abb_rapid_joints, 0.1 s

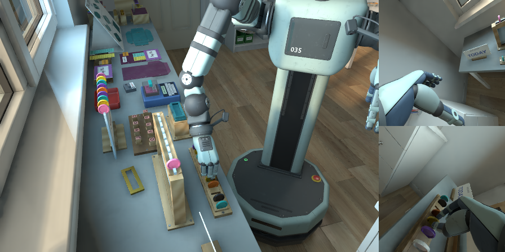R joints 121 0 -15 97 -37 9 -34, 562 -177 786, 5 3 -100, 81 58 6, 2, tips 12 29 104, 13 50 105, 5 37 63, -9 34 56. L joints 152 20 46 98 52 -18 -15, 545 137 1072, 0 0 -100, -100 0 0, 81, tips 13 10 103, 18 -89 104, 3 -89 105, -11 -90 102. Torso joints 646. Base. Camera 1090 1 1395, -72 -33 -62, -39 92 -3
T_ROB_R: MoveAbsJ [120.5,-0.4,-14.9,96.7,-37.1,9.5,-33.8], vmax, fine, tool0;
T_ROB_R: g_MoveTo 1.8;
T_ROB_R: Set_thumb [12.3,28.8,104.4];
T_ROB_R: Set_index [13.3,49.6,105.4];
T_ROB_R: Set_middle [5.4,36.7,62.6];
T_ROB_R: Set_ring [-8.6,34.0,55.7];
T_ROB_L: MoveAbsJ [151.8,20.0,45.5,97.9,52.1,-18.4,-15.1], vmax, fine, tool0;
T_ROB_L: g_MoveTo 80.6;
T_ROB_L: Set_thumb [12.6,10.3,103.3];
T_ROB_L: Set_index [17.7,-89.0,104.3];
T_ROB_L: Set_middle [3.4,-89.5,105.3];
T_ROB_L: Set_ring [-10.6,-90.1,102.1];
Set_torso [645.8];
Set_base [0.0,0.0,0.0];

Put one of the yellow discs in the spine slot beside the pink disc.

T_ROB_R: MoveAbsJ [120.0,-0.3,-14.8,96.5,-37.1,9.8,-34.0], vmax, fine, tool0;
T_ROB_R: g_MoveTo 0.4;
T_ROB_R: Set_thumb [12.2,33.6,104.4];
T_ROB_R: Set_index [13.3,44.9,105.4];
T_ROB_R: Set_middle [4.5,36.7,62.5];
T_ROB_R: Set_ring [-8.6,33.2,55.5];
T_ROB_L: MoveAbsJ [151.8,20.0,45.5,98.0,52.1,-18.4,-15.0], vmax, fine, tool0;
